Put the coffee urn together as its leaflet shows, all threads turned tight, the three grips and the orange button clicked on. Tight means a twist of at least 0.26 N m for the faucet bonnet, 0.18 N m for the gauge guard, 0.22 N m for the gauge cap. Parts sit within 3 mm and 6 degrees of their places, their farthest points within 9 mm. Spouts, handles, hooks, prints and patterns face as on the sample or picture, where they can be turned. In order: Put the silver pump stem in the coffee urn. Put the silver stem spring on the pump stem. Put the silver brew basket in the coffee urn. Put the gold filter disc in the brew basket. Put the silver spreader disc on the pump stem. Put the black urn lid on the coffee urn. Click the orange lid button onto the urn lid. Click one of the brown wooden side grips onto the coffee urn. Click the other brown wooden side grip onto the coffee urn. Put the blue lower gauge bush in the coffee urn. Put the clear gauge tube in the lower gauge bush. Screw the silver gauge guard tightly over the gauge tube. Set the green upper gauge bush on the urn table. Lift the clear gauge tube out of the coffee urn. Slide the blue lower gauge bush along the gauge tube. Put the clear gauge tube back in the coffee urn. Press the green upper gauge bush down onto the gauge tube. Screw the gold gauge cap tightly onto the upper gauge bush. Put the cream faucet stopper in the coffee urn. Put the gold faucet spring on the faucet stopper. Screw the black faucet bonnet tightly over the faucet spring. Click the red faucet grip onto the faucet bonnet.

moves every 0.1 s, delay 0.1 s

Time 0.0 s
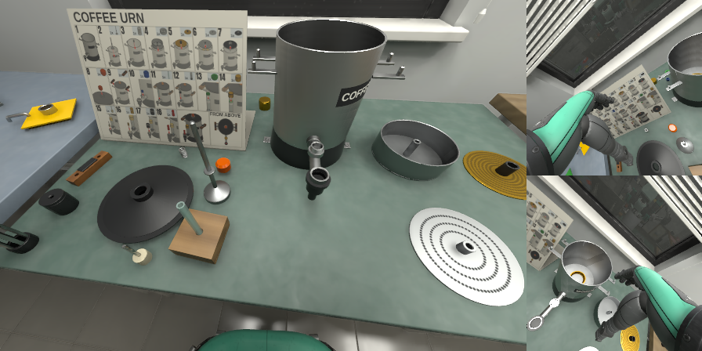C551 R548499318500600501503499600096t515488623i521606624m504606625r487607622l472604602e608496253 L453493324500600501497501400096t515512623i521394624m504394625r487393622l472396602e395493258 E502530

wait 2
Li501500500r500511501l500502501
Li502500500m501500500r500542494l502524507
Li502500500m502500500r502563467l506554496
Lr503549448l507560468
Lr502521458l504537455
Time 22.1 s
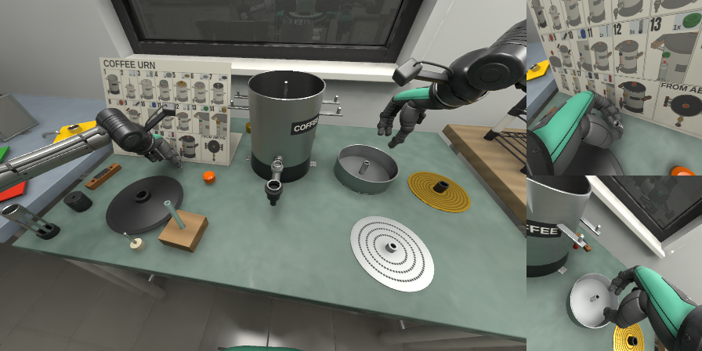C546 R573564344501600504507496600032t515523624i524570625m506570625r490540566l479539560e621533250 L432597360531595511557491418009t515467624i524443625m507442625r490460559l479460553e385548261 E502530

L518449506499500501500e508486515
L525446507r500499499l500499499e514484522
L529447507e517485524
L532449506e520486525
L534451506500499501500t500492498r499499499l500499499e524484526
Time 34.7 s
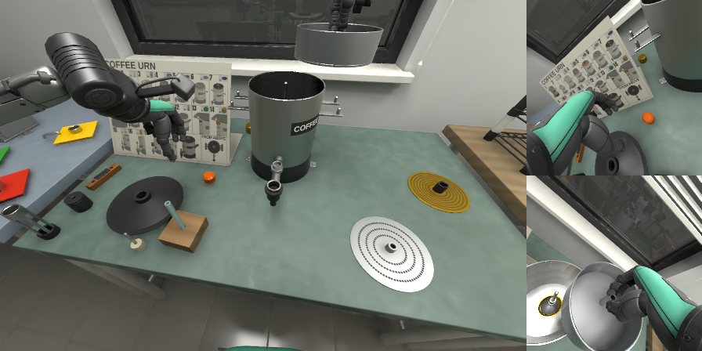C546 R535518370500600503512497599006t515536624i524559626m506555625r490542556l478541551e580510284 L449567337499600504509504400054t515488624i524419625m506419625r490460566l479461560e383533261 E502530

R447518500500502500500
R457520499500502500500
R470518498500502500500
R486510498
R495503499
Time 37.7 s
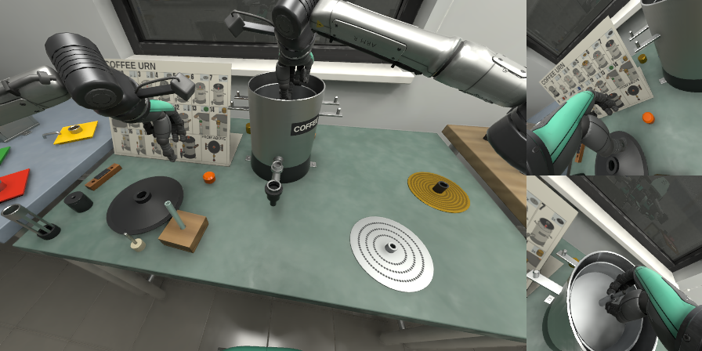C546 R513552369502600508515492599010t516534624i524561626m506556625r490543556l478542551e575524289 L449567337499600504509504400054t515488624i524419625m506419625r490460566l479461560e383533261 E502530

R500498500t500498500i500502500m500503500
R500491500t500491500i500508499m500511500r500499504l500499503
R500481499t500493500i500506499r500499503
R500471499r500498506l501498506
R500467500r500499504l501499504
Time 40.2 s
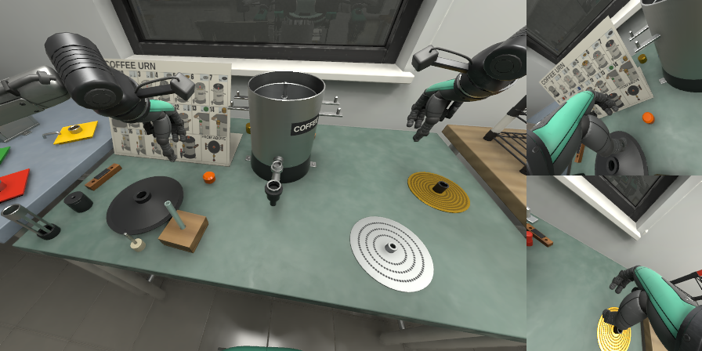C546 R593564349502600505535495594040t515519624i523574625m506574625r490540566l479540559e622532250 L449567337499600504509504400054t515488624i524419625m506419625r490460566l479461560e383533261 E502530

R542536485500502500500
R542537485500502501500
R541537485500502501500
R539537484499502500500
R534534485499502500500
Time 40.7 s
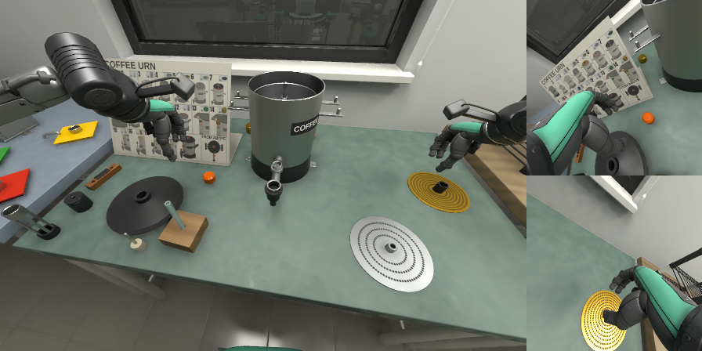C546 R614583342501600504538496592040t515519624i523574625m506574625r490540566l479540559e627535235 L449567337499600504509504400054t515488624i524419625m506419625r490460566l479461560e383534261 E502530

R526528488500502500500
R516519492
R507508496
hold
hold
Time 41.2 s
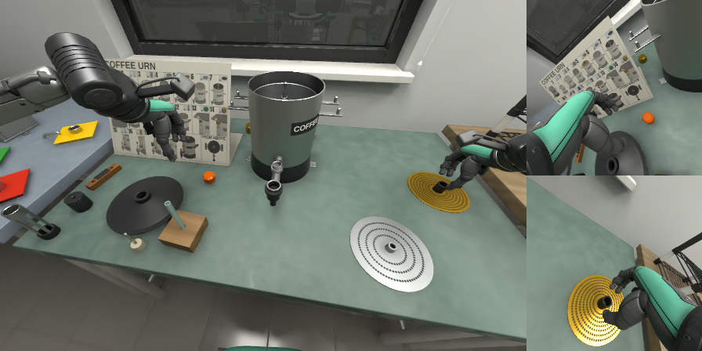C546 R624593338501600504540496592040t515519624i523574625m506574625r490540566l479540559e628535229 L449567337499600504509504400054t515488624i524419625m506419625r490460566l479461560e383534261 E502530

hold
R501508500499500500500
R502516500t500505500i500499500m500498500
R501519500t500502500
R500513500t500504500i500496500m500496500
R500507500t500504500m500496500
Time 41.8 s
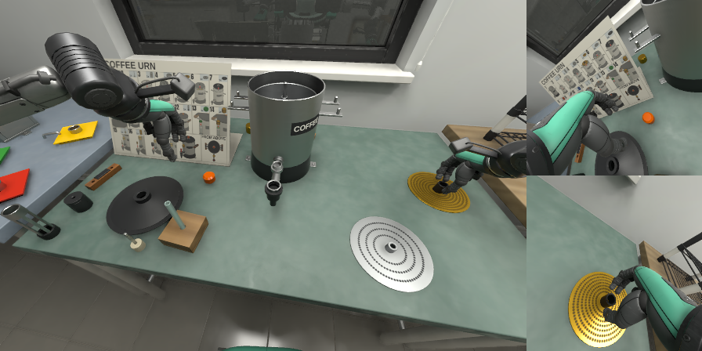C546 R624599338501600503540497592036t515522624i523573625m506572625r490540566l479540559e628536230 L449567337499600504509504400054t515488624i524419625m506419625r490460566l479461560e383533261 E502530

Ri500496500m500496500
Rt499503500i500496500m500496500
Rt499503500i500496500m500496500
Rt500503500i500496500m500496500
Rt500504500i500496500m500496500
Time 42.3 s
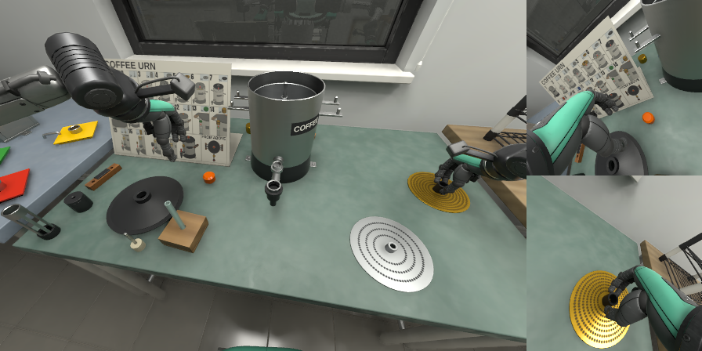C546 R624600338501600503540497592024t515527624i523567625m506566625r490540566l479540559e628537231 L449567337499600504509504400054t515488624i524419625m506419625r490460566l479461560e383533261 E502530

Rt500504500i500496500m500496500
Rt500499500i500498500m500496500
Rt500504499m500499500
Rt501511497i499496499m500497498r500501498l500500498
Rt502516495i499495498m500495497r500500497
R499495500t501510497i500496498m500497498r500500497l501500497
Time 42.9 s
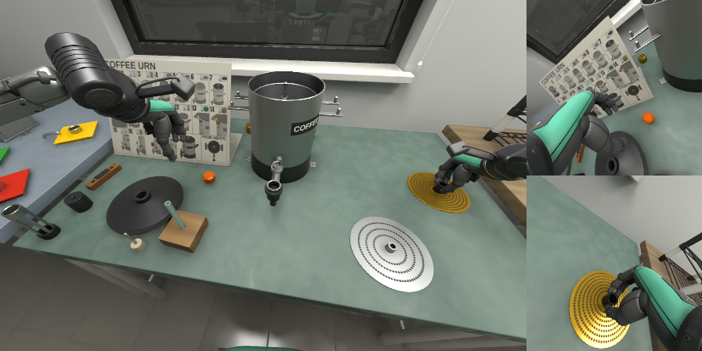C546 R624600338501600503540497592020t515529624i524564625m506563625r490540565l479540559e628536231 L449567337499600504509504400054t515488624i524419625m506419625r490460566l479461560e383533261 E502530

R497486500t501510497i499495498m500496498r500500497
R490476502500501500500m500495498r500500497l501501498
R480469504i499494499r500500497l500500498
R471463507t500510497r500500497l500500498
R466459508t500511497l500500498
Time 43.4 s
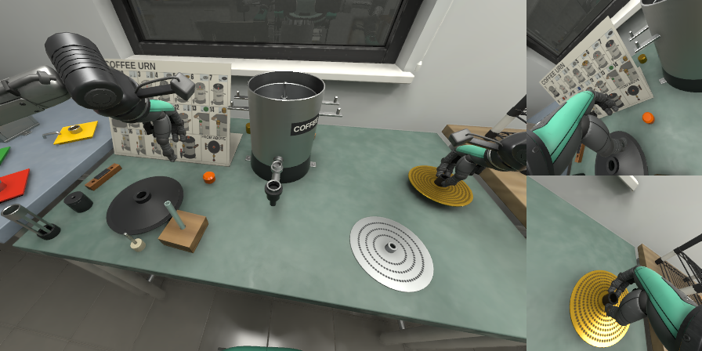C546 R620592338501600503541497591018t516530624i523565625m506563625r490540561l479540555e627536231 L449567337499600504509504400054t515488624i524419625m506419625r490460566l479461560e383534261 E502530

R463457509t500512497i499493498m500494498r500501497l500501498
R462456510t501514497m500493498l500501498
R462457511t501515496i499492498l500501498e493492526
R462457512i499491497m500492497r500501499
R462457513t501515495l500501499
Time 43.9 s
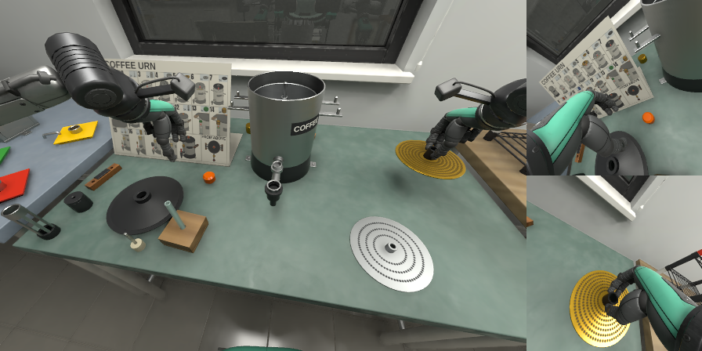C546 R602571343501600503541497591018t515531624i524564625m506563625r490541557l478541552e625534240 L449567337499600504509504400054t515488624i524419625m506419625r490460566l479461560e383533261 E502530

R461458513r499502499
R461459514
R460460514
R459461515
R458463515
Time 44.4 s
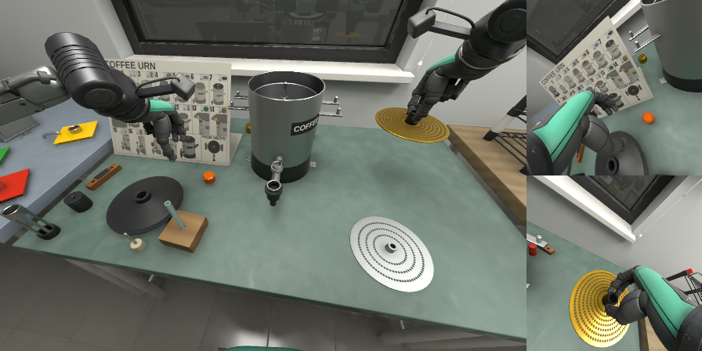C546 R583550349501600503541497591018t515530624i524563625m506562625r490543556l478542551e617529257 L449567337499600504509504400054t515488624i524419625m506419625r490460566l479461560e383533261 E502530

R456465516
R455467516
R453470517
R452473517
R450478517
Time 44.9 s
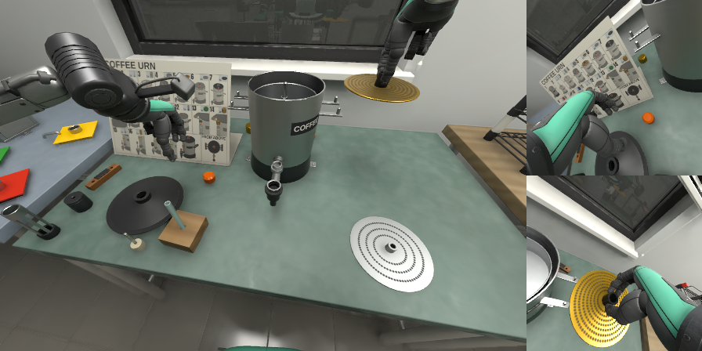C546 R560533357501600502541497591018t515530624i524563625m506562625r490543556l478542551e601520274 L449567337499600504509504400054t515488624i524419625m506419625r490460566l479461560e383533261 E502530

R448483517500500500500
R446489517
R445496516
R446504515
R447512513
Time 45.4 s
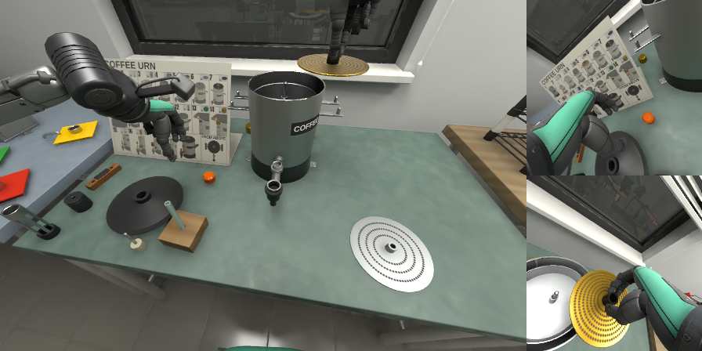C546 R534525365501600502541498591017t515530624i524563625m506562625r490543556l478542551e577512285 L449567337499600504509504400054t515488624i524419625m506419625r490460566l479461560e383533261 E502530

R454517510
R466519506
R480515503
R492508501
hold
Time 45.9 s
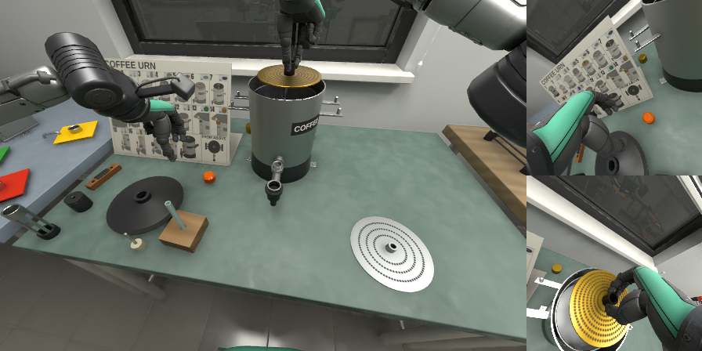C546 R513533370502600502541498591018t515530624i524563625m506562625r490543556l478542551e560513289 L449567337499600504509504400054t515488624i524419625m506419625r490460566l479461560e383533261 E502530

hold
hold
R499502497
R499506495
R500509496
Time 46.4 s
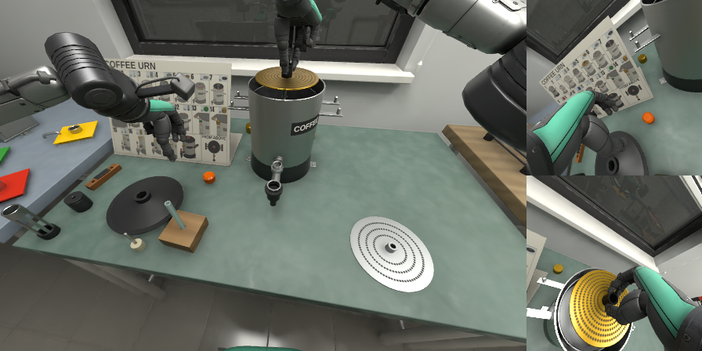C546 R513534370501600502541497591017t515530624i524563625m506562625r490543556l478542551e560514289 L449567337499600504509504400054t515488624i524419625m506419625r490460566l479461560e383533261 E502530

R500512498
R499517500
R499520500
R500518500
R500515499
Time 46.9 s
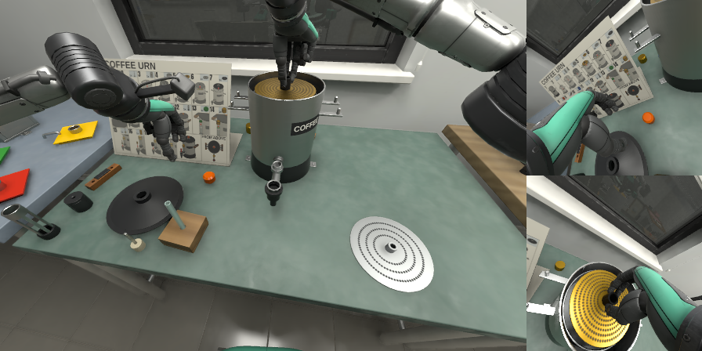C546 R512541369501600502541497591018t515530624i524563625m506562625r490543556l478542551e563517290 L449567337499600504509504400054t515488624i524419625m506419625r490460566l479461560e383533261 E502530

R500514499t502516495i498492498
R500515499
R501520500
R501522500
R501520499
